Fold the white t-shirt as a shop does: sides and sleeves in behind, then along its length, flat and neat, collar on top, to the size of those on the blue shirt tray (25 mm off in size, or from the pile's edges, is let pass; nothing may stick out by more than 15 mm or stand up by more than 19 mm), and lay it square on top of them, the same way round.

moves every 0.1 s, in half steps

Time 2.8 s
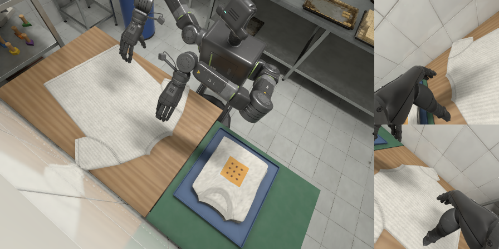C565 R461675418500600500445500416096t515488623i521606624m504606625r487607622l472604602e484638516 L500677348500600500555500584096t515512623i521394624m504394625r487393622l472396602e585645334

R502498500 L502498500m500501500r500501500
R504498497t500506501i500494501m500494500r500494500l500496502 L512500498t500494501i500506501m500506500r500506500l500504502
R507500495500498500500t500511501i500489501m500488500r500488500l500491504 L523500494500504500500t500489501i500511501m500512500r500512500l500509504
R510504488500494500500t500511501i500488501m500488500r500488500 L545502488500506500500t500488501i500512501m500512500r500512500
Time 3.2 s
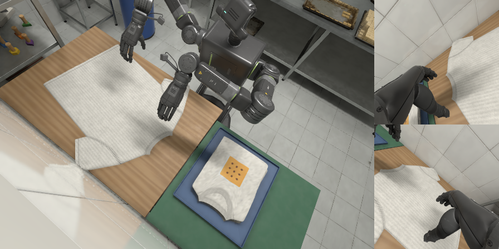C565 R462676418500600500446500416086t515496624i521597626m504598625r488598622l472598605e484638516 L503678347500600500556500583085t515504624i521403626m504403625r488402622l472402605e586645333

R515506481500492500500t500512500i500488500m500488500r500488500 L562504481500508500500t500487500i500512500m500512500r500512500
R516508477500490500500t500512500i500489500m500488500r500488500l501494503 L579508476500510500500t500488500i500511500m500512500r500512500l501506503
R518510475500490500500t500512500i500489500m500488500r500488500l501490503 L589508472500512500500t500488500i500511500m500512500r500512500l501510503
R518510475500490500500t500512500i500489500m500488500r500488500l501487502 L592510471500514500500t500488500i500511500m500512500r500512500l501513502e593518463
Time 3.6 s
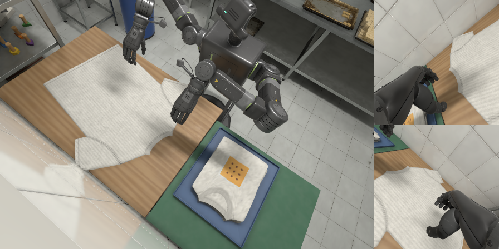C565 R464678413500600500451500413057t515510624i521583626m504583625r488583622l473588609e481638513 L518680343500600499562501579056t515489624i521417626m504417625r488417622l473412609e600648326

R518512475500490500500t500503500i500499500m500499500r500495500 L593508473500514500500t500496500i500501500m500501500r500505500e598516468
R517510473498490500500t501514498i500494499m500497499r500496500l500493500 L593508473502514500500t501486498i500506499m500503499r500504500l500507500
R517510473500488500500t500502500i500496500m500496500r500497500l499497500 L591508474502514500500t500499500i500504500m500504500r500503500l499503500
R516510475500488500500t500503500m500495500l500496500 L592510471500512498500t500498500m500505500l500504500
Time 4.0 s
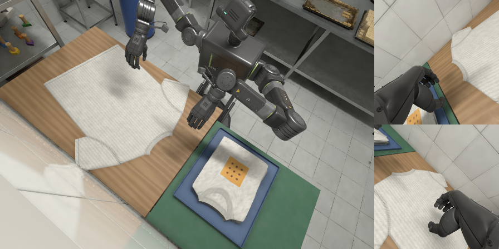C565 R467680408500600500457500410042t516520624i521577625m504579625r488578622l473580609e478637509 L533681338499600500568500573041t516479624i521423625m504422625r488423622l473420609e619653320

R518510475500490502500t500501500i500499500m500500501l500498500 L592510471500512498500t500498500i500502500m500501500l500502500
R518510475498490502500t501514498i500493499m500498499 L592510471500514500500t501484497i500508498m500502499
R517510473498490500500t500499500i500499500m500499500 L593508473502514500500t499501500i500501500m500501500e614526510
R517512473500488500500t499496501i500501500m500498500 L595510473500514500500t499505501i500498501e611530519
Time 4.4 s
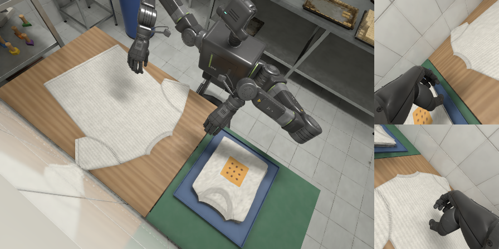C565 R470683403500600500464500407035t516524624i521573625m504576625r488576622l473578609e476635505 L553684332500600500575500566033t515475623i521428625m504425625r488424622l473422609e640659320

R518512475500488500500 L593508473500512500500i500496501e610528527
R518512475500488500500 L592510471500512500500
R518512475500490500500t500499500 L592508471500514500500
R516510475500490500500 L589508472500514500500
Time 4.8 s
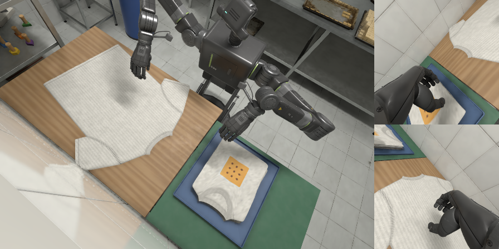C565 R473685397500600500472500404042t515519625i521575625m504575625r488576622l473578609e474632500 L571686326499600499581501559041t515481624i521425625m504425625r488424622l473422609e662665327

R514510477500490500500 L583510475502512498500
R511508480 L568506480502510500500
R508506486498494500500 L550504485500506500500
R505502491 L531500490500504500500
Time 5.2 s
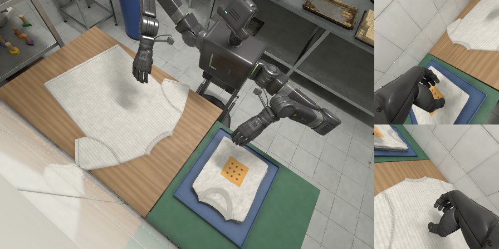C565 R476687394499600500477500403042t515518624i521575625m504575625r488576622l473578609e473630495 L584687322499600500584501554041t515481624i521425625m504425625r488424622l473422609e676670335

R502500498
hold
hold
hold
hold
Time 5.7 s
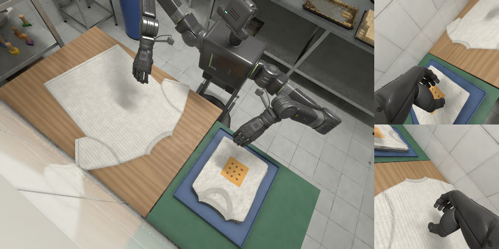C565 R476687394499600500477500403042t515518624i521575625m504575625r488576622l473578609e473630495 L584687322500600500584500554041t515481624i521425625m504425625r488424622l473422609e677670337

hold
hold
R500498502
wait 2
R500498500
B499498500
B497491500
B493482500
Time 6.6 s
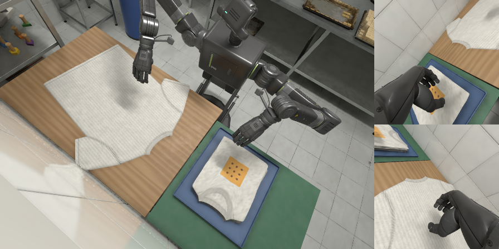C565 R476687394499600500477500403042t515518624i521575625m504575625r488576622l473578609e472630496 L584687322500600500584500554041t515481624i521425625m504425625r488424622l473422609e676670338

R497500507500500498500 B490472500
B487464499
R497498507 L497496507 B484457499
B482450499
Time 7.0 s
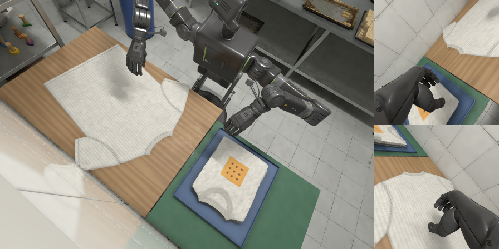C565 R466687407500600500477500403042t515518624i521575625m504575625r488576622l473578609e463631509 L574687335500600500584500554041t515481624i521425625m504425625r488424622l473422609e667670350

B480445499
B478440499
B477437499
B476433499
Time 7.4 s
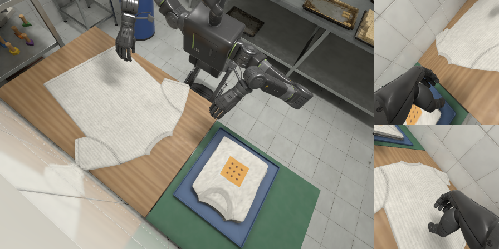C565 R450687429500600500476500403042t515518624i521575625m504575625r488576622l473578609e447630530 L558688356500600500585500553041t515481624i521425625m504425625r488424622l473422609e651670371

B476433499
B476434499
B476436499
B477439499
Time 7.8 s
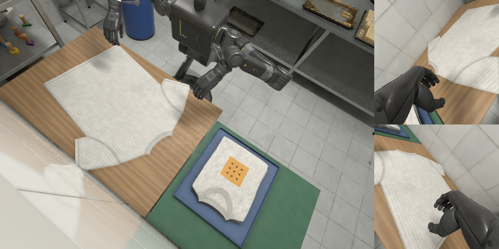C565 R432687454500600500476500403042t515518624i521575625m504575625r488576622l473578609e430630555 L540687381500600500585500553041t515481624i521425625m504425625r488424622l473422609e633670395

B480444499
B482448499
B484455499
B486462500
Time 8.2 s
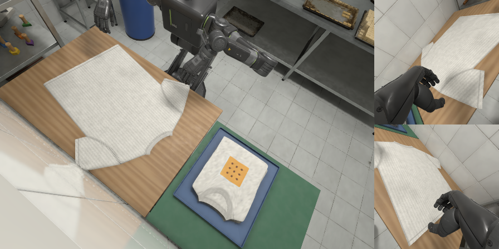C565 R417687473500600500476500403042t515518624i521575625m504575625r488576622l473578609e416630574 L525687400500600500585500553041t515481624i521425625m504425625r488424622l473422609e619670413

B489470500
B492480500
B496489499
hold
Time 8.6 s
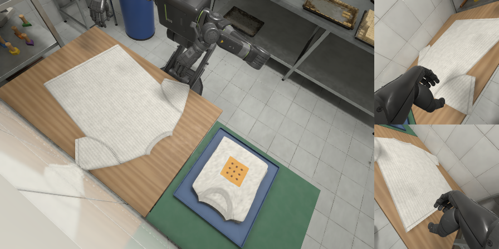C565 R412687482500600499476500403042t515518624i521575625m504575625r488576622l473578609e410630582 L519687409500600500585500553041t515481624i521425625m504425625r488424622l473422609e613670422

hold
hold
hold
hold
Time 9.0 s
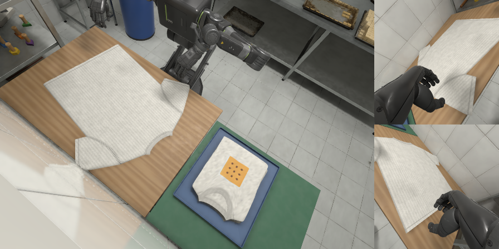C565 R412687481500600500476500403042t515518624i521575625m504575625r488576622l473578609e410630583 L520687408500600500585500553041t515481624i521425625m504425625r488424622l473422609e613670421

hold
hold
hold
R502516500 L502516502
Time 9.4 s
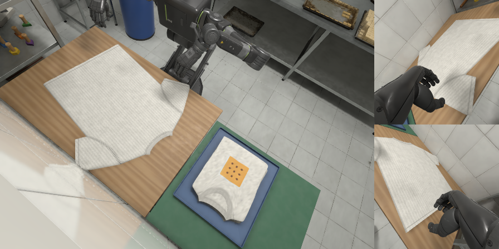C565 R412687481500600500476500403042t515518624i521575625m504575625r488576622l473578609e410630583 L519687408500600500585500553041t515481624i521425625m504425625r488424622l473422609e613670422

R502536502500502500500 L503536506
R504560501498504500500 L504558509
R504572501 L506570509498498502500
R506580501498504500500 L506578509
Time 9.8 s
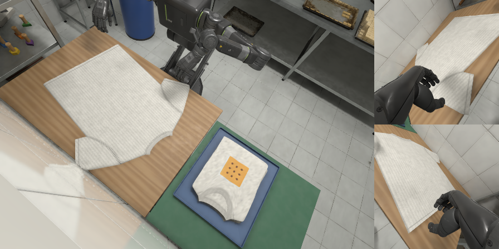C565 R412697481500600499474499403042t515518624i521575625m504575625r488576622l473578609e409631581 L520697409500600500585500553041t515481624i521425625m504425625r488424622l473422609e616673425

R507580503498504500500 L506580511498500502500
R507580503498504500500 L506580511498500502500
R504580501498504500500 L506580511
R504580501498504500500 L506580511498498502500
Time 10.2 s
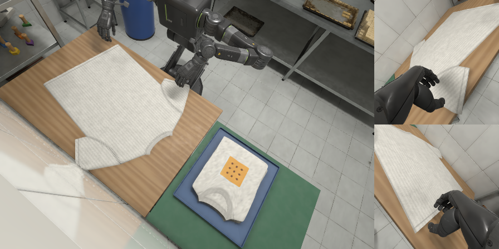C565 R414713481500600498471498404042t515518624i521575625m504575625r488576622l473578609e404633576 L521713411498600499584502553041t515481624i521425625m504425625r488424622l473422609e621676429

R504578501498504502500 L506578511
R504566501498504502500 L506566509
R504552501498504500500 L503550508
R502528502498502500500 L503528504
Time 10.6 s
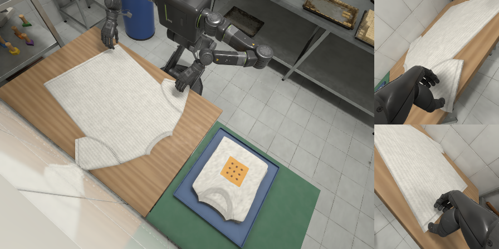C565 R415727481499600497469497405042t515518624i521575625m504575625r488576622l473578609e397644572 L522727413497600499584503554041t515481624i521425625m504425625r488424622l473422609e623677432

R500510500
L500500500
hold
hold
hold
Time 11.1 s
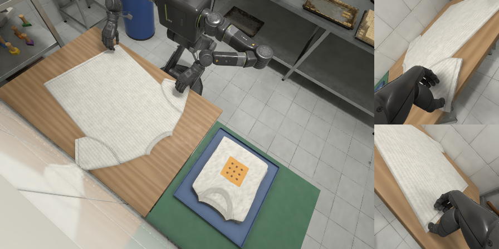C565 R415728481499600497469497405042t515518624i521575625m504575625r488576622l473578609e396645572 L522728413497600499584503554041t515481624i521425625m504425625r488424622l473422609e623677432

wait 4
R500502500 L500500500
R500504500 L500504500
R500506500 L500506500
R500506502 L500506500
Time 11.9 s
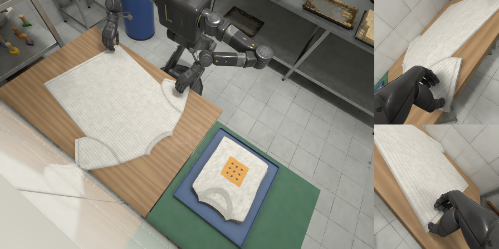C565 R415729481499600497469497405042t515518624i521575625m504575625r488576622l473578609e396646572 L522729413497600499584503554041t515481624i521425625m504425625r488424622l473422609e623677432

R500506502 L500504500
R500504500 L500504500
R500504500 L500504500
R500504500 L500506500
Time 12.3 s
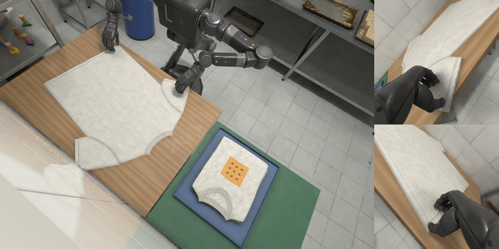C565 R415730481499600497469497405042t515518624i521575625m504575625r488576622l473578609e395647571 L522730413497600498584503554041t515481624i521425625m504425625r488424622l473422609e623678431

R500506500 L500506500
R500506500 L500506500
R498506500 L500504500
R500506502 L500504502
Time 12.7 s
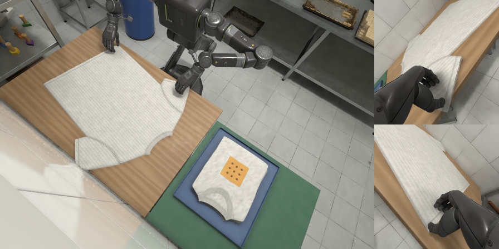C565 R414731481499600497469497405042t515518624i521575625m504575625r488576622l473578609e395648571 L522731413497600499584503554041t515481624i521425625m504425625r488424622l473422609e623678431

R500506502 L500506502
R500498500 L500498500
Lt501501500
hold
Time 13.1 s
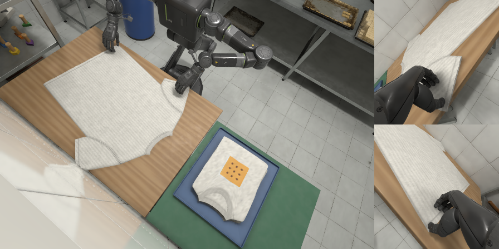C565 R414731481499600497469497405042t515518624i521575625m504575625r488576622l473578609e395648571 L522731413498600499584503554041t515481624i521425625m504425625r488424622l473422609e623678431

hold
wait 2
R500500502
R500502502 L500502502
R500504502 L500504502
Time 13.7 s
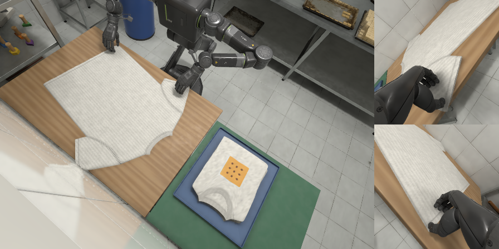C565 R415731481499600497469497405041t515519624i521575625m504575625r488576622l473578609e395648571 L522731413497600498584503554041t515481624i521425625m504425625r488424622l473422609e623678431

R500506500 L500506500t500501500
L500506500
Rt501499500
hold
R498502500
